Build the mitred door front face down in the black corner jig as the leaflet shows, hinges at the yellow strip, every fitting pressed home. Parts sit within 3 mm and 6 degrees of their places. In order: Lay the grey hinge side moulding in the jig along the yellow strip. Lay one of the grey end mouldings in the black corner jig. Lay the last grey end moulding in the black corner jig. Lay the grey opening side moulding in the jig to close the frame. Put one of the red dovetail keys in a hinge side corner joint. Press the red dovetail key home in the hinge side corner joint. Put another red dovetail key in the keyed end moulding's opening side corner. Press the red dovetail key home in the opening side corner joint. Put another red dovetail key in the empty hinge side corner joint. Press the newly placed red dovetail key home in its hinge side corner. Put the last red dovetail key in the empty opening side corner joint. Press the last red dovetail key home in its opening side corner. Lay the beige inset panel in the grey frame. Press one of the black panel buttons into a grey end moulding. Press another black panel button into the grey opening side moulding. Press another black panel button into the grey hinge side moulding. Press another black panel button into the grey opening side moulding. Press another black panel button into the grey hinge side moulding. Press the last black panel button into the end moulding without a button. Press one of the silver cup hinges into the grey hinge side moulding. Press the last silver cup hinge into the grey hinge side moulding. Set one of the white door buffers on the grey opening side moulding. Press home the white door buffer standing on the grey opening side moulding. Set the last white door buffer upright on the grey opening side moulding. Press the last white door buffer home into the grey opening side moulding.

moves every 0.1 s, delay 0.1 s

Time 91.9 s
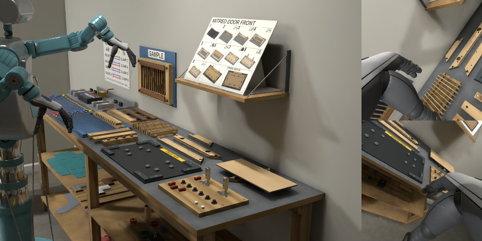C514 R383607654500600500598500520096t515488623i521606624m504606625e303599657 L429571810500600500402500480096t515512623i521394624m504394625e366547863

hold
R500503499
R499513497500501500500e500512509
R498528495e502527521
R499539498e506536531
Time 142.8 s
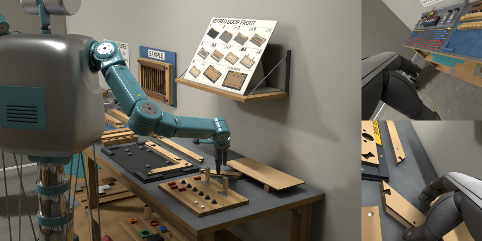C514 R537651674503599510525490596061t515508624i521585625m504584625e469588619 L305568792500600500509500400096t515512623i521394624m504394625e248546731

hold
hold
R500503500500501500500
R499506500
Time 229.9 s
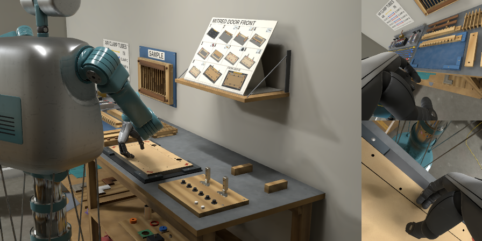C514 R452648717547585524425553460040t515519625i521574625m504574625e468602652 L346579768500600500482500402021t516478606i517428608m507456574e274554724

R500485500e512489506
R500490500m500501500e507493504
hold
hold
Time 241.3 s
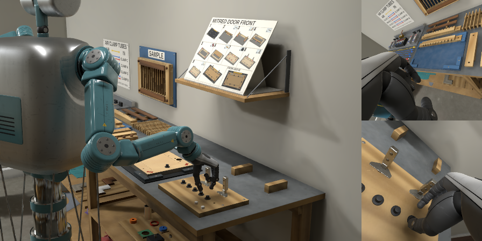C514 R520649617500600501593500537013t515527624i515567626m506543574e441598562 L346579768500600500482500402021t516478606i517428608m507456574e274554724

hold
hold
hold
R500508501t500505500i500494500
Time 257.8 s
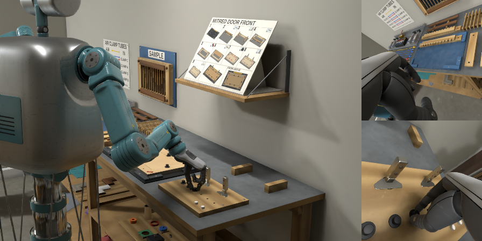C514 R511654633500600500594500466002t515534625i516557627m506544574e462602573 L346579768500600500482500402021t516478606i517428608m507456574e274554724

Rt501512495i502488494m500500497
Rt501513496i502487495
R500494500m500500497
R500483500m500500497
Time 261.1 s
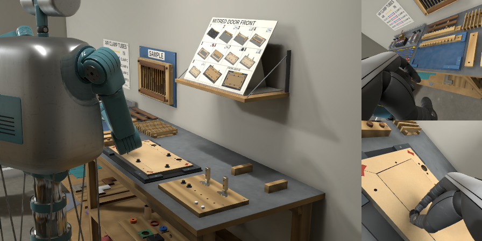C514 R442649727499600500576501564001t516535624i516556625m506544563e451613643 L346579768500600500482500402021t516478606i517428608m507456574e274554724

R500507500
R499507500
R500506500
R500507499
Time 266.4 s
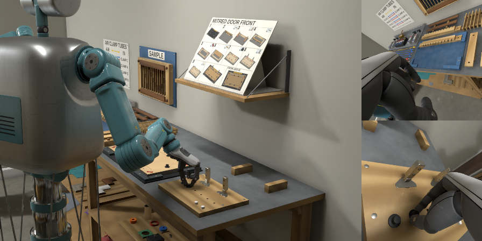C514 R506654641500600500594500466001t515534624i516556625m507544572e464605579 L346579768500600500482500402021t516478606i517428608m507456574e274554724

Rt501512496m500500497
Rm500500497
R500499500
R500490500i502488496m500500497
R500479502
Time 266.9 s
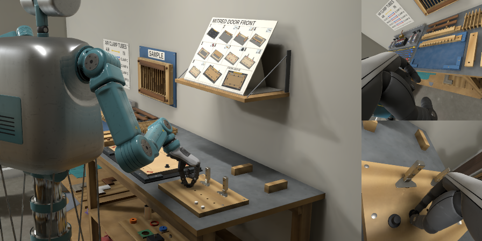C514 R506654641500600500594500466001t515534624i516556625m507544568e464605579 L346579768500600500482500402021t516478606i517428608m507456574e274554724

R497476511500497500500m500500497
R493480522500493500500e513502514
R488488538500489500500m500500497e514506525
R485496551500485500500
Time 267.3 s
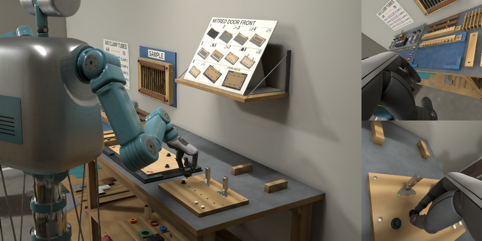C514 R504645648500600500596500472001t515534624i516556625m507544565e467605582 L346579768500600500482500402021t516478606i517428608m507456574e274554724

R482500558500483500500
R481501558500483500500
R482501558500483501500
R482501559500483501500
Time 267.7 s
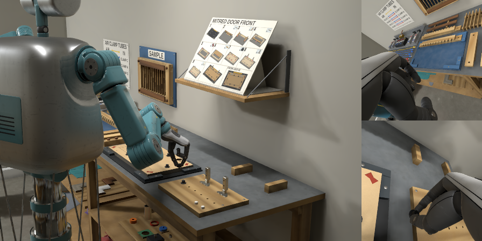C514 R496645672500600499600499496001t515534624i516556625m507544563e470610598 L346579768500600500482500402021t516478606i517428608m507456574e274554724

R482501559501483500500
R481501559501483500500e501501542
R481501558501482500500
R482501558501483500500
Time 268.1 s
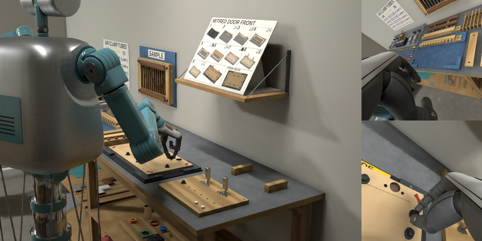C514 R489645696501600499598500520001t515534624i516556625m507544563e470612618 L346579768500600500482500402021t516478606i517428608m507456574e274554724

R482501558501483501500
R482501559501483501500
R482501558501483500500
R482501556501483500500
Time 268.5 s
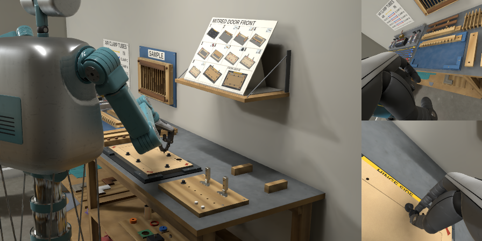C514 R481646721501600499590500544001t515534624i516556625m507544563e468610636 L346579768500600500482500402021t516478606i517428608m507456574e274554724

R484501551501485501500
R486502544501487501500
R490506531501491500500
R494511518501494500500
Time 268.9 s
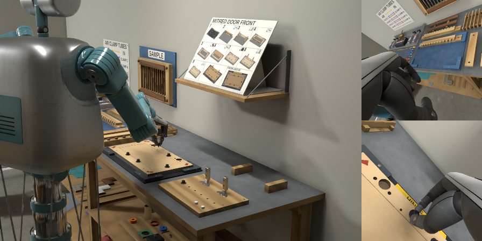C514 R475646741501600499579500561001t515534624i516556625m507544563e464604652 L346579768500600500482500402021t516478606i517428608m507456574e274554724

R497510508
hold
hold
hold
R501501499500500501500
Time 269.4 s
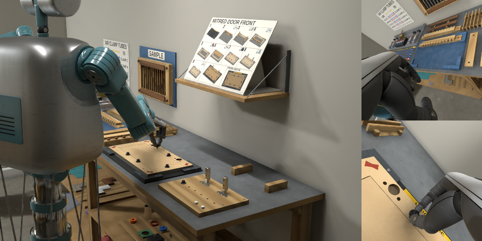C514 R473649745501600500577499564001t515534624i516556625m507544563e462603655 L346579768500600500482500402021t516478606i517428608m507456574e274554724

R502503499501500502500
R501505500
R500507500
R500507500
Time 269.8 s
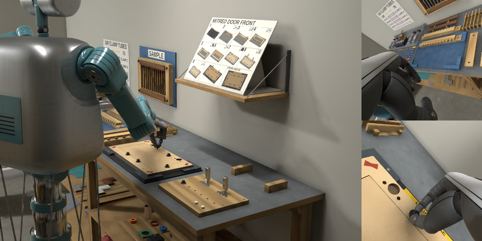C514 R474650745499600501577500564001t515534624i516556625m507544563e462603655 L346579768500600500482500402021t516478606i517428608m507456574e274554724

R500506500
R500507499
R500509499
R500509498499500500500
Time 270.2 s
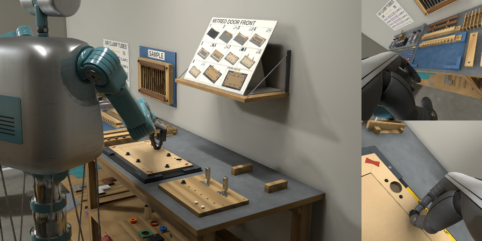C514 R474652745499600501577500564001t515534624i516555625m507544563e462604655 L346579768500600500482500402021t516478606i517428608m507456574e274554724

hold
hold
R500504499t501506498i501494498e503499500
R500499499t500501500i500501500e504498501
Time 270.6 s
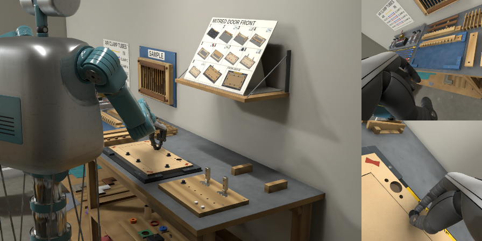C514 R474653745500600502577499564001t515533624i516555625m507544563e462604655 L346579768500600500482500402021t516478606i517428608m507456574e274554724

R500491499t500499500
R501483497t500498500i500502500
R504480488500503500500t500497500i500501500
R508484474500506500500t500493500i499510500m500500503
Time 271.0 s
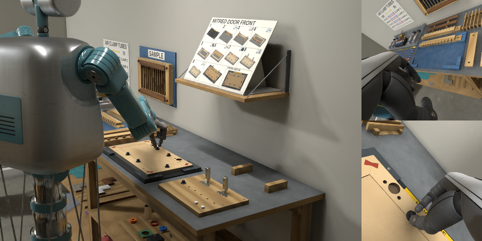C514 R474649744499600501577500564003t515532624i516556625m507544563e463603655 L346579768500600500482500402021t516478606i517428608m507456574e274554724

R512492458500509500500m500499504
R516499446499511500500t500497500i499508500m500498505
R517502440499513500500m500500506
R517503439499513500500e512509451
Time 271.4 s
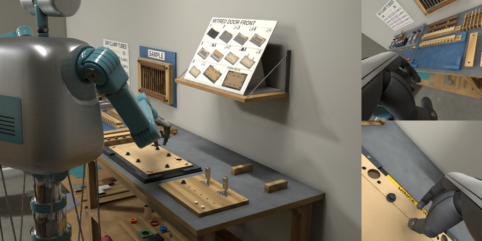C514 R479645728500600501584500555013t515526624i515565625m507543567e468608642 L346579768500600500482500402021t516478606i517428608m507456574e274554724

R517503439499513500500m500500503
R518502439499513500500m499500502
R518502439499513500500m499500502
R518503439499514500500m500500502
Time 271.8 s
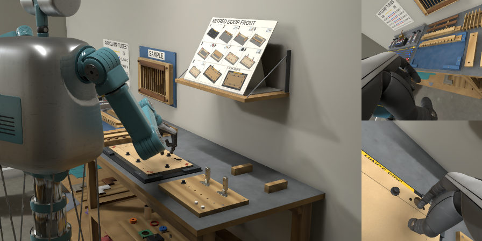C514 R486646703499600501592500539013t515526624i515567625m507543571e472611621 L346579768500600500482500402021t516478606i517428608m507456574e274554724

R517503439499514500500m500500502
R517503440499513499500e505489449
R517502440499513499500
R517502441499513500500
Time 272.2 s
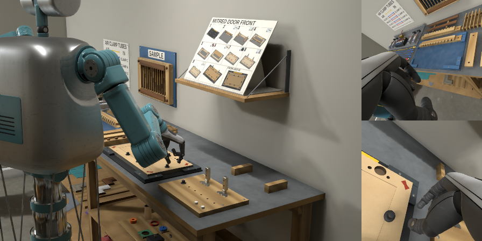C514 R493647677500600500598500520013t515527624i515567625m506543573e473609599 L346579768500600500482500402021t516478606i517428608m507456574e274554724

R515502447500511500500
R513503456500509500500
R509507469499507500500
R505511481499505500500
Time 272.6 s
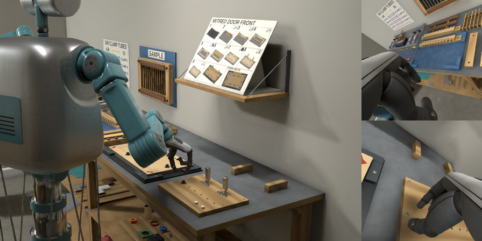C514 R499648655500600501600500504013t515527624i515567625m506543574e473601580 L346579768500600500482500402021t516478606i517428608m507456574e274554724

R503509491
hold
hold
hold
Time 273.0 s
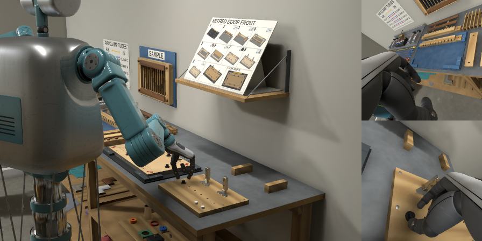C514 R501651650500600500600500500013t515527624i515567625m506543574e472599576 L346579768500600500482500402021t516478606i517428608m507456574e274554724

R500507501t500504501i500495500e501500502
R499513501e500502502
R500510501i500495500
R500504500t500505500i501494500
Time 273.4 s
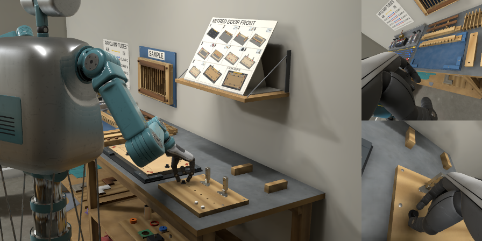C514 R501654650500600500600500500008t515529625i515563626m506543574e472600577 L346579768500600500482500402021t516478606i517428608m507456574e274554724

Rt500506500i501495500
Rt500506500i501494500
Rt499506500i500494500
Rt500503499i500496499
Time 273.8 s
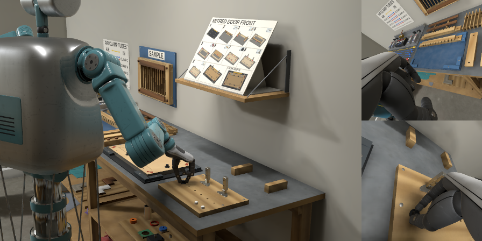C514 R501654650500600500600500500002t516534625i516558626m506543574e471600577 L346579768500600500482500402021t516478606i517428608m507456574e274554724

Rt500508497i501492497m500500499
Rt501513495i502488495m500500497
Rt501515495i502487495
R500494500i503486495m500500497
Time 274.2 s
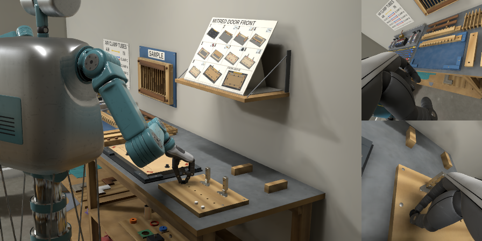C514 R501654650500600500600500500000t515535625i516557626m506543572e472600577 L346579768500600500482500402021t516478606i517428608m507456574e274554724

R500483500m500500497
R497475506499498499500t502514495i502486495m500500497
R491474516500495500500m500500497
R484479531500490500500
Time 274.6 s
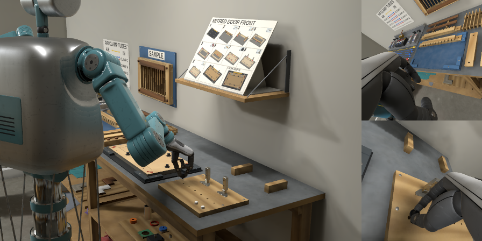C514 R500647652501600500600499502000t514536624i516557626m506543569e473599577 L346579768500600500482500402021t516478606i517428608m507456574e274554724

R477486545500486500500m500500497
R473492554500484500500e504518545
R471496556500482500500
R471499557500482500500m500501497
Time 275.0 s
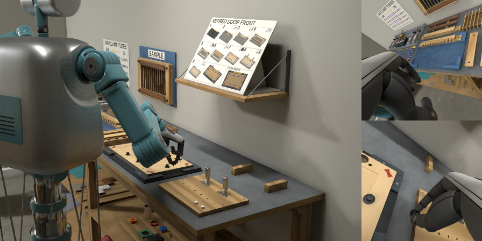C514 R490642671501600500598500522000t515536624i516557626m506543566e475605591 L346579768500600500482500402021t516478606i517428608m507456574e274554724

R471500556500482501500
R471500557500482501500
R470500557501482501500
R470500556501482501500e494502545
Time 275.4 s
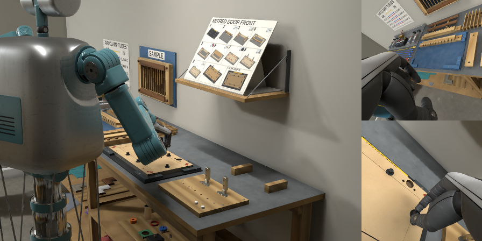C514 R478642695500600499588500547000t515536624i516557626m506545563e473611612 L346579768500600500482500402021t516478606i517428608m507456574e274554724

R471500556501482500500e494498545
R471500556501482500500e491496545
R470500556501482501500e489494544
R471500556501482501500
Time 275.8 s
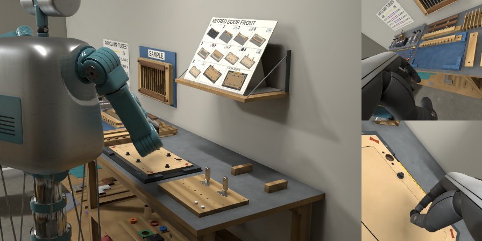C514 R465642718501600499573500568000t515536624i516557626m506545563e469611631 L346579768500600500482500402021t516478606i517428608m507456574e274554724

R471500556501482501500
R471502556501483501500
R471505555500483501500
R473508552501484501500
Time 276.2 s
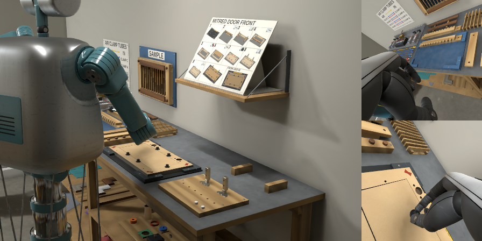C514 R453642742500600499554501584000t515536624i516557626m506544563e463606650 L346579768500600500482500402021t516478606i517428608m507456574e274554724

R476510546501485501500e484479535
R482513534501489501500e491479528
R489516522501493501500e496484519
R495515511501497501500e498491510
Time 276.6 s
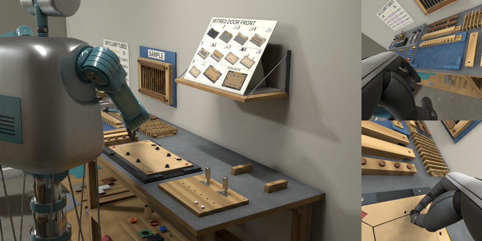C514 R444646759501600499537501593000t515536624i516557626m506544563e456597666 L346579768500600500482500402021t516478606i517428608m507456574e274554724

R499508503501499501500
R500502501
R500501499t503514496m500501499
hold
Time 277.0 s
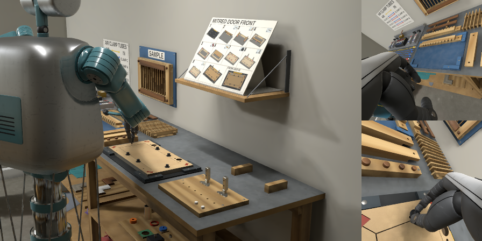C514 R443649761500600500535500594000t515536624i516557626m506545563e456594668 L346579768500600500482500402021t516478606i517428608m507456574e274554724

hold
R500505500
R501508500500500501500e502498501
R500508500e503497502
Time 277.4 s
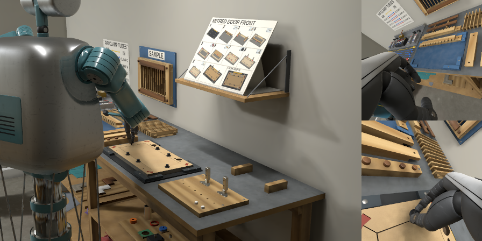C514 R443650761500600500535500594001t516536625i516557626m506546562e456595668 L346579768500600500482500402021t516478606i517428608m507456574e274554724

R501506500e503497502
R500508499e502498501
R500509499e501499501
hold
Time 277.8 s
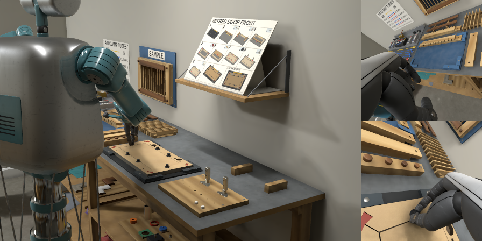C514 R443652761499600500535500594001t516535625i516557626m506546562e457593669 L346579768500600500482500402021t516478606i517428608m507456574e274554724

R501508498
hold
hold
hold
R500504499t501507498i501493498
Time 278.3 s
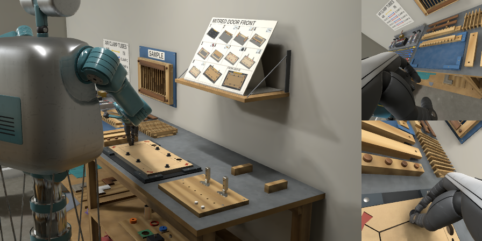C514 R443652761499600501535500594001t516535625i516556626m506546562e457593669 L346579767500600500482500402021t516478606i517428608m507456574e274554724

R500499500t499500500i500499500e504496502
R500491500t500499500i500501500e509492503
R498484499t500498500i500502500e510492502
R487480493
